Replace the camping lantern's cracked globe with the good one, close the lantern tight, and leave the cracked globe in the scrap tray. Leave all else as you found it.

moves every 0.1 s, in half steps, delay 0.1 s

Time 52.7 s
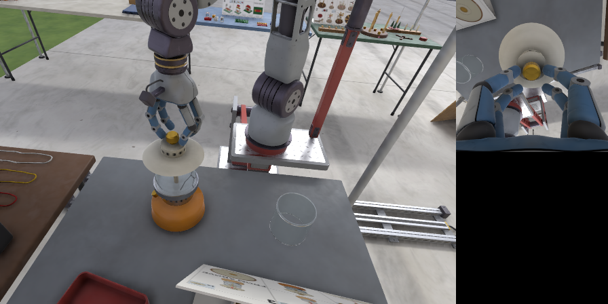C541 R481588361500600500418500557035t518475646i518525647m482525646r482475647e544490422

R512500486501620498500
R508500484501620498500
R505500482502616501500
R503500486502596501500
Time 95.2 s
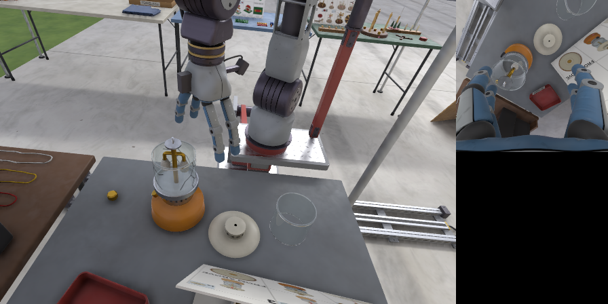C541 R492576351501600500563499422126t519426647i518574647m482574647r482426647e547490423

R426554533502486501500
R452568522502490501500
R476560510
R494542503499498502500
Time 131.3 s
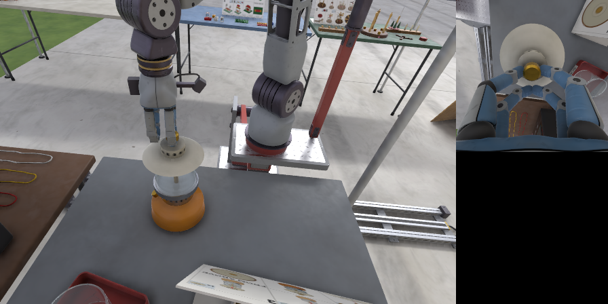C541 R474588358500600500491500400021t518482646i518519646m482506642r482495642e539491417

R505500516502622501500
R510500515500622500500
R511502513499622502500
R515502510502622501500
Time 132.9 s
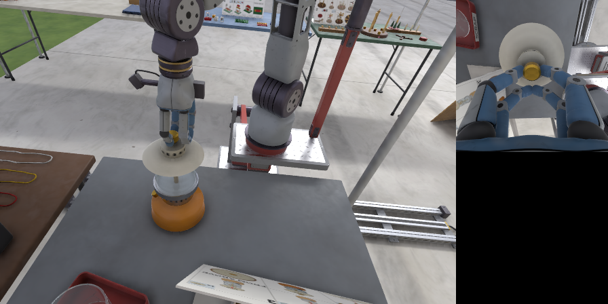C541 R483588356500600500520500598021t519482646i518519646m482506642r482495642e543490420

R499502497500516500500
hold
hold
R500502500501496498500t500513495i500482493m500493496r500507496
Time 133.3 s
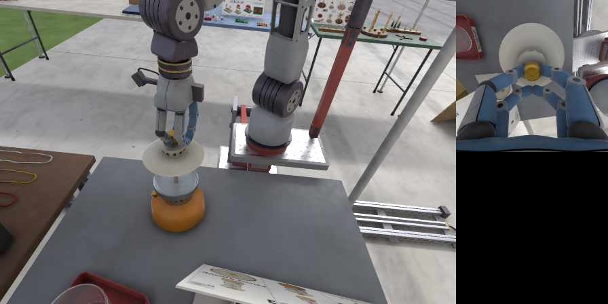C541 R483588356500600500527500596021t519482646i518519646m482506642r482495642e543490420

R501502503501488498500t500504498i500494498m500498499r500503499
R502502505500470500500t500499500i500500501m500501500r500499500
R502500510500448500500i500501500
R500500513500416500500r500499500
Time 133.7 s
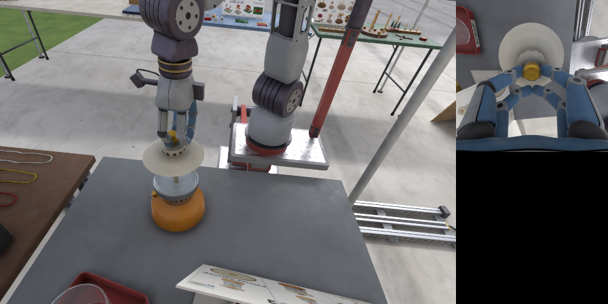C541 R483588357500600500508500600025t519480646i518521647m482508642r482493642e543490420

R496500516500392500500t500500499m500501500r500499500
R493500517500382500500t500498500i500502500m500503500r500497500
R490500515500380500500t500494500i500506500m500510502r500490502
R488500514500378500500t500493500m500513503r500486503
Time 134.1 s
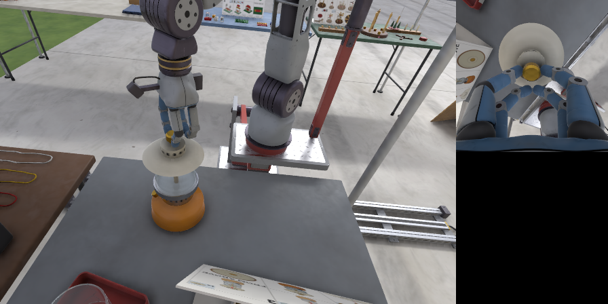C541 R482588360500600500435500576030t519477646i518523646m482511643r482490642e544490422

R485500510500378500500t500496500i500503500m500512503r500487503
R483500507501380498500t499500500m500509502r500491502
R481498501501380498500m500505502r500495502
R482500500500378500500t500502500i500499500m500503501r500497501
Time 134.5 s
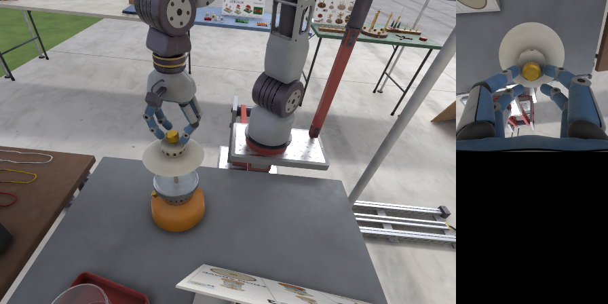C541 R478588362500600500400500502036t518474646i518526646m482524646r482476646e543490421

R482500495498378499500r500498501
R484500492498380499500
R486500488500380500500
R489500487500378500500
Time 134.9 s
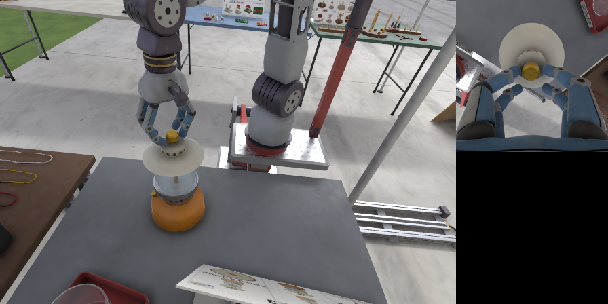C541 R475588360500600500433500426034t519475646i518525646m482525646r482475647e540491419

R491500484500378500500
R496498482500380500500
R500500482500380500500
R503500481500378500500
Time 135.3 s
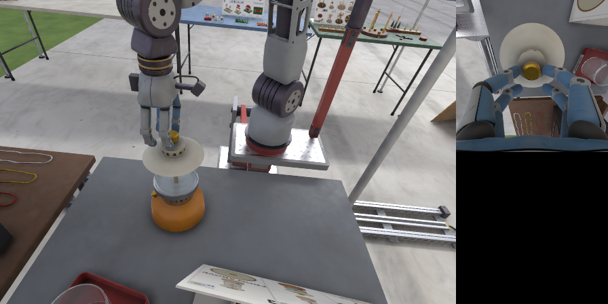C541 R474588357500600500511500401034t519475646i518525646m482525646r482475647e538491417

R507500483498378499500
R510500485498380499500
R514500487500380500500
R516500491500380500500
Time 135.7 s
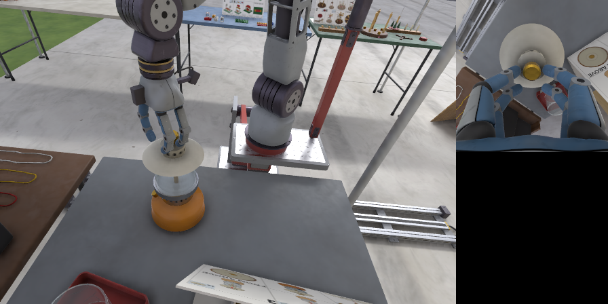C541 R476588354500600500582500443034t519475646i518525646m482525646r482475647e538491416

R516498495500378500500
R517498498500378500500
R518500500500384500500
R516500504498404499500
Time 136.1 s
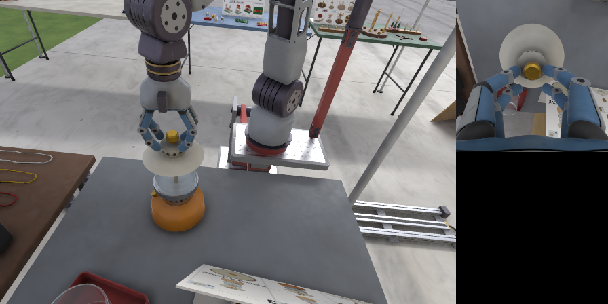C541 R479588353500600500597500523034t519475646i518525646m482525646r482475647e540491417

R511500506498428499500
R505500503500460500500
hold
hold
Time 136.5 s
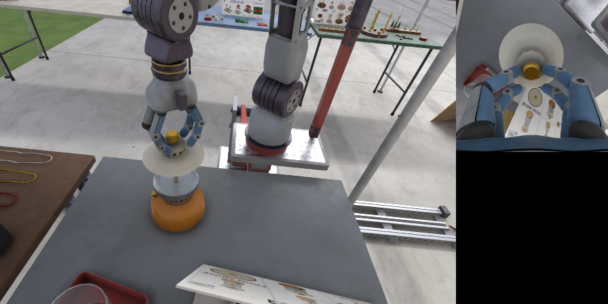C541 R481588354500600500584500554034t519475646i518525646m482525646r482475647e541491418

hold
Rt500502500i500497500m500497500r500504500
Rt500506500i500494500m500495500r500505500
Rt500509500i500496500r500505500
Rt500504500i500496500m500495500r500505500
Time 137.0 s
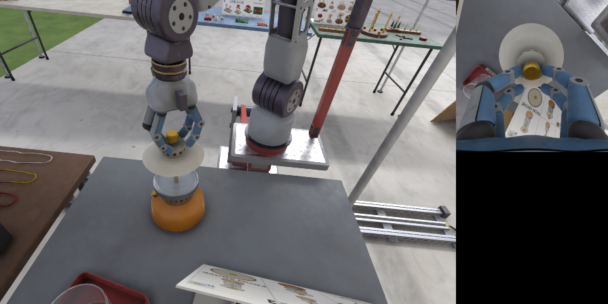C541 R481588354500600500584500554026t519480646i518521646m482521646r482479647e541491418

Rt500499500i500500501m500495500r500505500
Rt500498500
Rt500508498i500491497m500493497r500508497
Rt500515495i500481492m500485493r500516493
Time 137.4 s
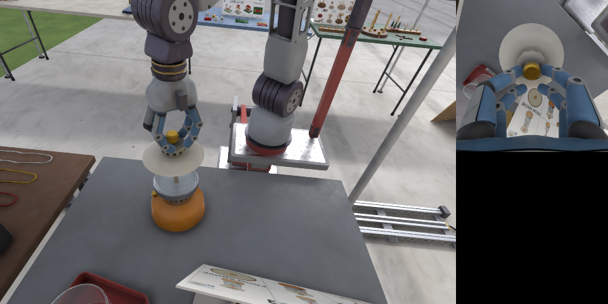C541 R481588354500600500584500554025t519480647i518521647m482516646r482485646e541491418

Rt500519493i500475489m500479490r500521490
Rm500485493
R498498499500512500500t500519493i500475490m500489496r500511495
R495498497500536500500
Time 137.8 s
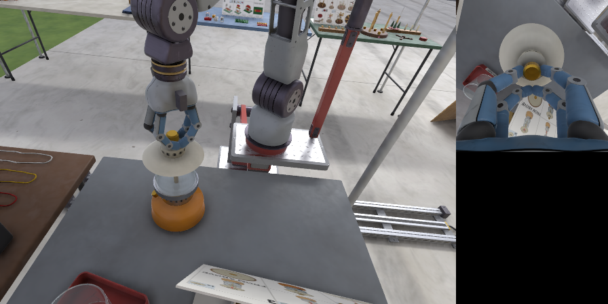C541 R481588354500600500586500552022t519482646i518519646m482506642r482495642e541491417

R490500497500566500500m500489495
R486500497500596500500
R485500499500614500500
R483500502500620500500t500515494i500479492m500494497r500507497
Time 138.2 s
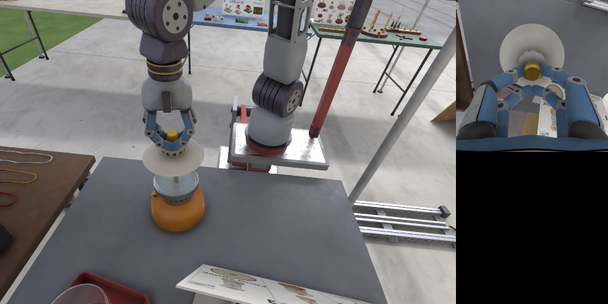C541 R478588353500600500600500494022t519482647i518520646m482506642r482494642e539491416

R484500505500622500500t500513495i500482493m500496498r500505498
R485500508500622500500t500515494i500480492m500494497r500506497
R487500511500622500500t500513495i500482494m500496499r500504498
R490500515500622500500t500515494i500480492m500493497r500507497
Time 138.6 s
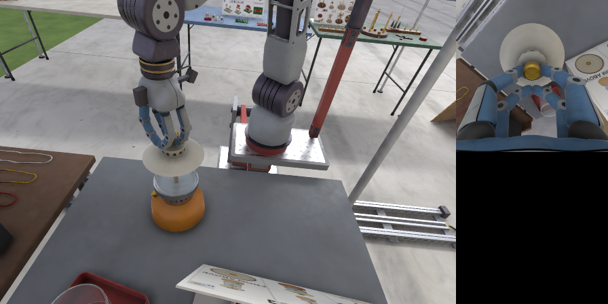C541 R475588355500600500561500421022t519481647i518520647m482506642r482494642e538491416

R493500517500622500500t500517493i500477491m500491496r500509496
R498500517500622500500t500518493i500476490m500490495r500510495
R500500516500622500500
R505500516500622500500t500517493i500477491m500491496
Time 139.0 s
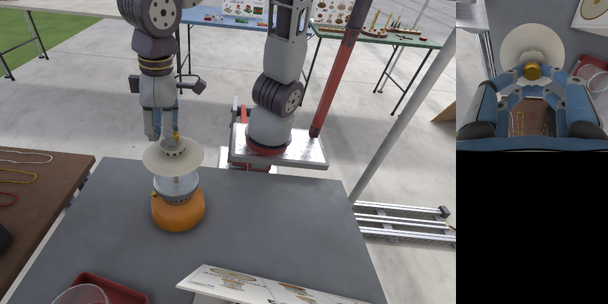C541 R474588358500600500481500402022t519481647i518519646m482506642r482494642e539491418

R508500515500622500500
R510500515500622500500i500479491m500492496r500508496
R512500511500622500500t500515494i500481493m500494497r500506497
R516500508500622500500t500516493i500480492m500493496r500508496
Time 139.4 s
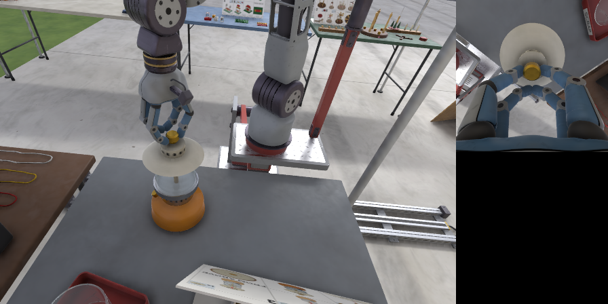C541 R476588361500600500413500450022t519481647i518519647m482506642r482494642e542490420

R516500504500622500500
R518500500500622500500t500517493i500479491m500492496
R518500496500622500500t500518493i500477491m500491496r500510496
R517500493500622500500t500519492i500476490m500489495r500511494
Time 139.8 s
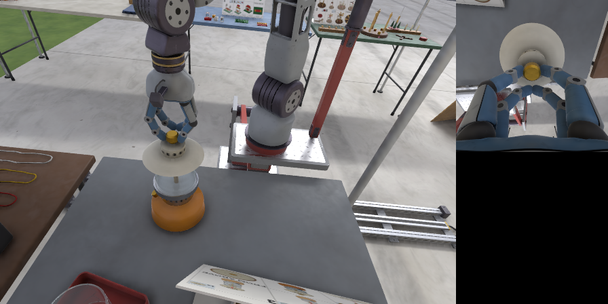C541 R480588361500600500405500532022t519482647i518519646m482506642r482494642e544490422

R514500491500622500500
R511500488500622500500m500490495
R510500485501622498500i500477490r500510495
R507500483501622498500
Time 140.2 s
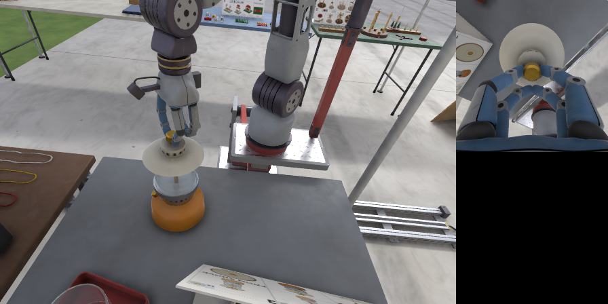C541 R483588359500600500462500593022t519482647i518519646m482506642r482495642e544490421

R504500484502610501500
R500500487502588501500
R499500493500556500500
R499500497500526500500
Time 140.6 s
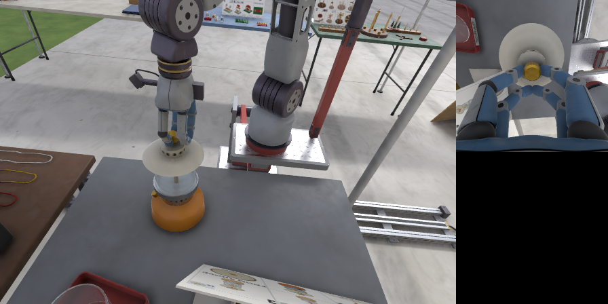C541 R483588356500600500524500597021t519482647i518519646m482506642r482495642e543490420

Rt500516493i500479491m500492496r500508496
Rt500518492i500476490m500490495r500510495
hold
R502498501500498500500t500510497i500487496m500495498r500505498
R502498501500494500500t500499500i500499500m500499500r500501500
R503500504500480500500i500501500m500501500r500499500
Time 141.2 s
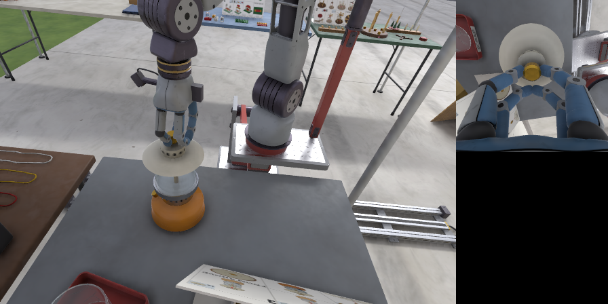C541 R483588356500600500526500597022t519481647i518520647m482506642r482494642e543490420

R502500505500460500500
R501500512498434499500t500500499i500500499m500501499r500499499
R499500515498406499500t500499500i500501500m500501500
R495500518500388500500t500495500i500505500m500505501r500495501
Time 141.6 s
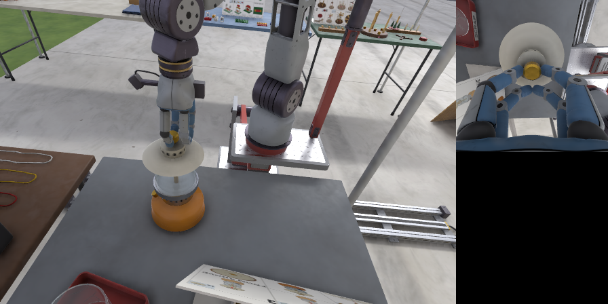C541 R483588358500600500492500600026t519479647i518521647m482508642r482493642e544490421

R492500516500380500500t500493500i500506500m500513503r500487503
R488500514500378500500t500495500m500514503r500485503
R485500510500378500500t500499500i500501500m500511503r500488503
R485500508500380500500i500499500m500507502r500493502
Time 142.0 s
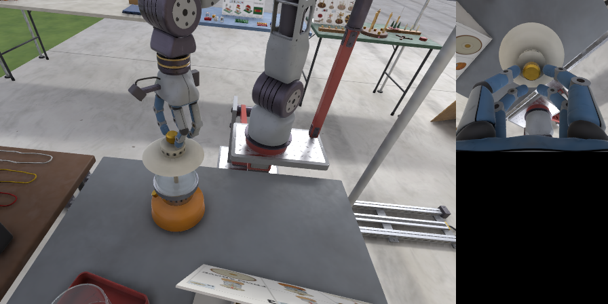C541 R481588361500600500420500561038t519473647i518527647m482520645r482480645e544490422

R482500504500380500500r500496501
R481500501500378500500t500501500
R480500499500378500500
R483500493500380500500m500501500
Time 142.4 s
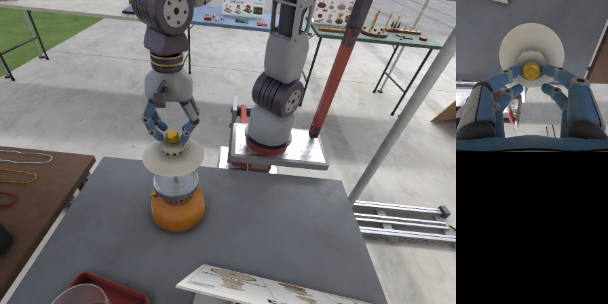C541 R478588362500600500402500480035t519474647i518526647m482525647r482475646e542490420

R485500490500380500500
R489500487500378500500
R491500486500378500500
R493500483500380500500
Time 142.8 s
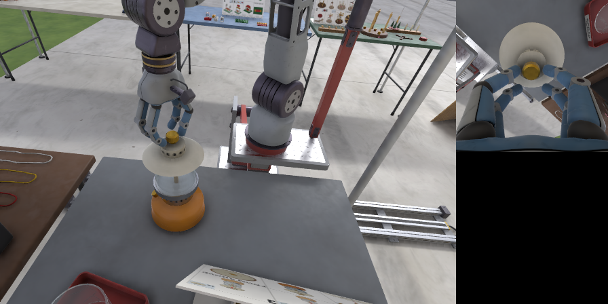C541 R475588360500600500450500413035t519475647i518526647m482525647r482475646e540491418

R497500480500380500500
R501500480500378500500
R505500482500378500500
R508500484500380500500
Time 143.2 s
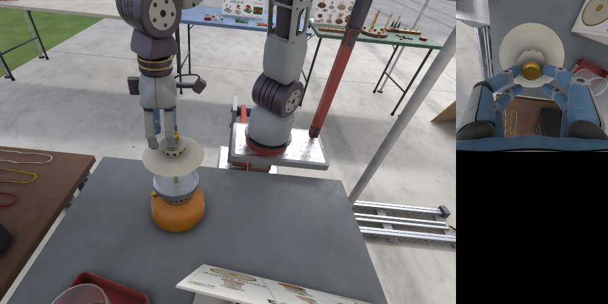C541 R474588356500600500532500405035t519475647i518526647m482525647r482475646e538491416

R512500486501380498500
R515500490501380498500
R515500492498378499500
R518500496498378499500
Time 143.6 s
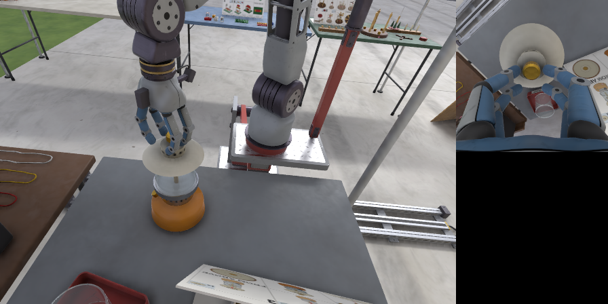C541 R477588353500600501592500461035t519475647i518526647m482525647r482475646e539491416

R518500500500380500500
R517500502500392500500
R513500505500414500500
R509500505500446500500
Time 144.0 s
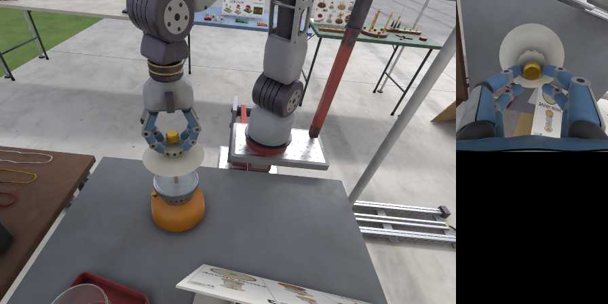C541 R480588353500600500592500539035t519475647i518526647m482525647r482475646e541491417

R504500502500474500500
hold
hold
hold
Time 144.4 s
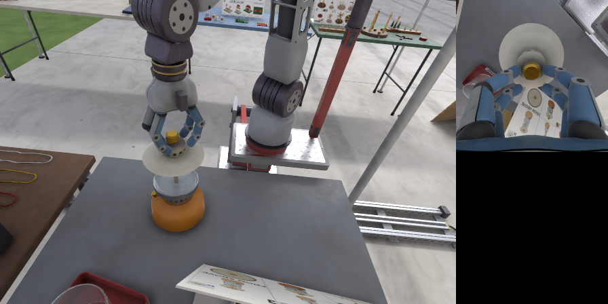C541 R481588354500600500584500554035t519475647i518526647m482525647r482475646e541491417

Rt500504500i500496500m500496500r500503500
Rt500505500i500495500m500495500r500507500
Rt500505500i500495500m500495500r500505500
Rt500505500i500495500m500495500r500505500
Rt500505500i500495500m500495500r500505500
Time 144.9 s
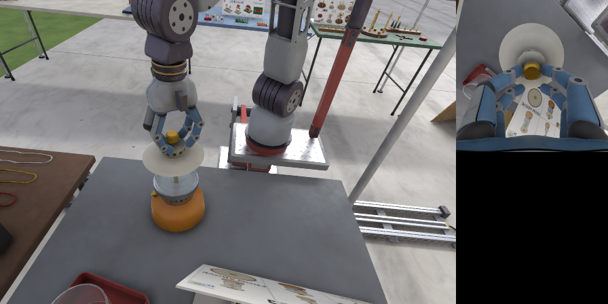C541 R481588354500600500584500554026t519480647i518521647m482521647r482480646e541491417

Rt500503499i500496499m500496499r500503499
Rt500509497i500486495m500489496r500511496
Rt500515493i500477490m500481491r500519491
R498500499500514500500t500517492i500475489m500480491r500519491
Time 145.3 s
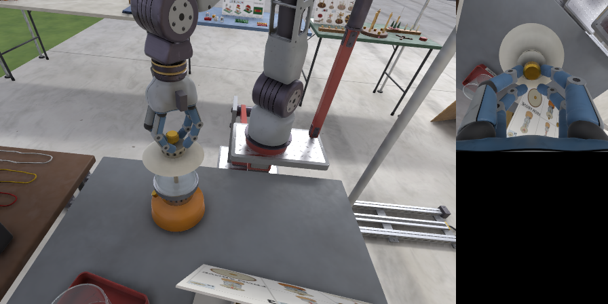C541 R481588354500600500584500554022t519481647i518520647m482512644r482488644e541491417

R495500497500536500500t500519493i500474489m500486494r500514494
R490498497500566500500
R486498497500596500500t500518493
R482500500500614500500
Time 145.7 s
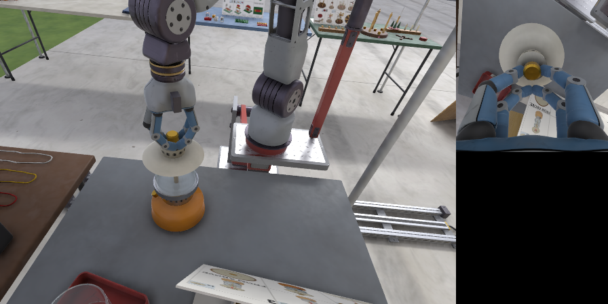C541 R479588353500600500597500524021t519482647i518519646m482506642r482495642e540491416

R483500502500620500500t500517493i500476490m500490495r500510495
R483500507500622500500t500516493i500477491m500491496r500508496
R485500510500622500500t500515494i500478492m500492497r500507497
R487500511500622500500i500479492m500493497
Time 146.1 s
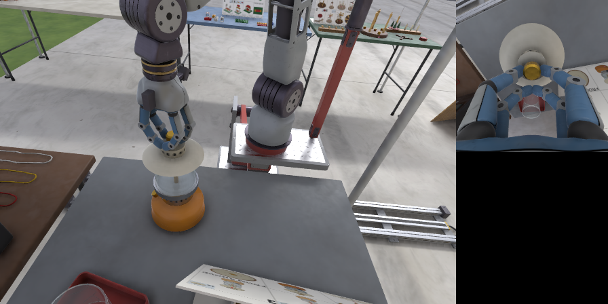C541 R476588354500600500583500444021t518482647i518519646m482506642r482495642e538491416

R490500515502622501500
R493500517502622501500t500514494i500480492m500494497r500506497
R498500517500622500500
R502500517500622500500t500514495i500481493r500505498
